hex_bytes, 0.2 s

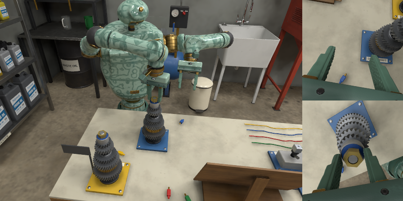R 22 494 736, 0 100 -1, -93 0 37, 37. L 177 490 826, -13 77 -62, -98 0 21, 58. Base. Camera 1534, 1 57 82, 100 -1 0

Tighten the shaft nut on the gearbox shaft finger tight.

7FC8028037F87FF2BDA99800800800800800800783800800800
